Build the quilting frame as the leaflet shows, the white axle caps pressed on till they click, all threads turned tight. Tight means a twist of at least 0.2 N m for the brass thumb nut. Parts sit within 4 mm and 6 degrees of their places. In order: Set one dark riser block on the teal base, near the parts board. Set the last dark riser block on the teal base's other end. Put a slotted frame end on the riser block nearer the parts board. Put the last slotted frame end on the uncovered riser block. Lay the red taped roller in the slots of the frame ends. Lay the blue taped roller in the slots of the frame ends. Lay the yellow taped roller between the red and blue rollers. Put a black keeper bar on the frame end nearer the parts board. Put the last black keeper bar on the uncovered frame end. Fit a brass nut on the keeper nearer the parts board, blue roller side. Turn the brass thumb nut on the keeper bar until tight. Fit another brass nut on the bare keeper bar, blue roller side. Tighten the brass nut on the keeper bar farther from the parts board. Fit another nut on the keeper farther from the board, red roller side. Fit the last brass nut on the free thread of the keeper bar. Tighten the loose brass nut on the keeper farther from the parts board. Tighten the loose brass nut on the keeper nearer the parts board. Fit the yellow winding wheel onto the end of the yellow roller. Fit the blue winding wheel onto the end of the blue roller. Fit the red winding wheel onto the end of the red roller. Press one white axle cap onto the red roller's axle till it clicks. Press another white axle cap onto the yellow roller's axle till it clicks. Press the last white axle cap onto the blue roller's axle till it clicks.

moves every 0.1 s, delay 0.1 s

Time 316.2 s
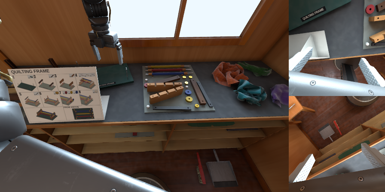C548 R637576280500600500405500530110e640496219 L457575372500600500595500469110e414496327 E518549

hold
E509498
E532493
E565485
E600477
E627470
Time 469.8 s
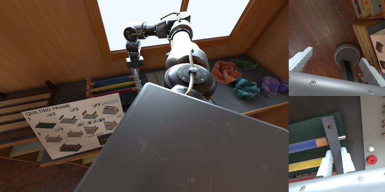C553 R483640406500600500597500526021e537552385 L353572209500600500544500590110e391494160 E436553

R498501499
R501503500
R501505500
R500506500
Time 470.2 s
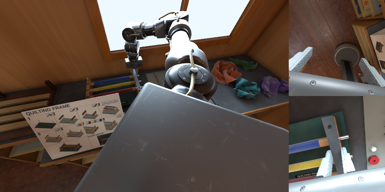C553 R482641406500600500597500526021e535552386 L353571209500600500544500590110e391495160 E436553

R499505500
R500503500
hold
hold
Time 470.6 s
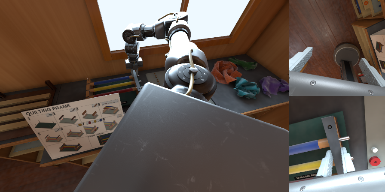C553 R482642406500600500597500526021e535553386 L353571209500600500544500590110e391495160 E436553

hold
R501502500497499501500e500498499
R501505500496499503500e502498500
R501509501497499503500
R501512500
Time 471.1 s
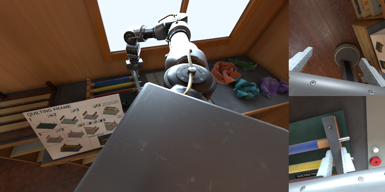C553 R482646406497600496597504526021e535554386 L353573209500600500544500590110e391495160 E436553

R501509500502500498500
R500506500504500497500
R500503500503500497500
hold
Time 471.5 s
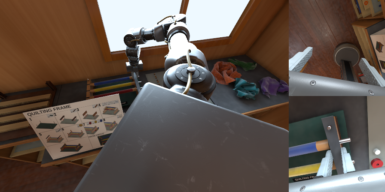C553 R482648407499600499597501526021e534555386 L353573209500600500544500590110e390495160 E436553

hold
R500503500501500500513
hold
hold
hold
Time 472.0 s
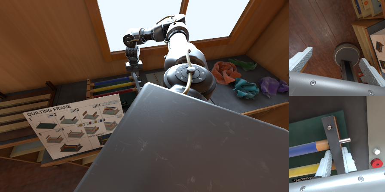C553 R482649406500600500597500526034e533555386 L353573209500600500544500590110e390495160 E436553

R500499500
hold
hold
hold
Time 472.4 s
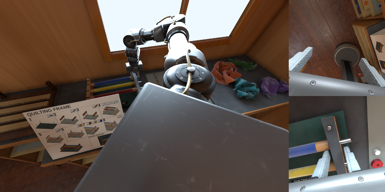C553 R482649406500600500597500526034e533555386 L353573209500600500544500590110e390495160 E436553

hold
R501491500
R503480501
R510467504
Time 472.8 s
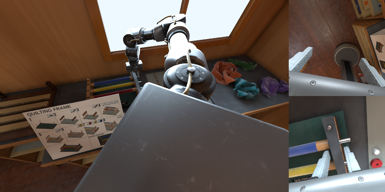C553 R482645406500600500597500526034e535554385 L353573209500600500544500590110e391495159 E436553

R521461508
R536470515
R549488519499500500503
R556502521
